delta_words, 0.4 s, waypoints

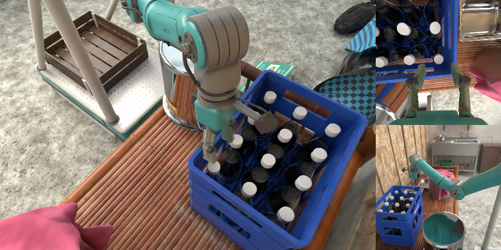R 55 458 238, 9 97 -21, -62 -11 -78, 54. Camera 867, -2 85 53, 100 2 0

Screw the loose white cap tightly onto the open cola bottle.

R left 16 up 37 away 22 tipnear 14 tipright 6 open 15
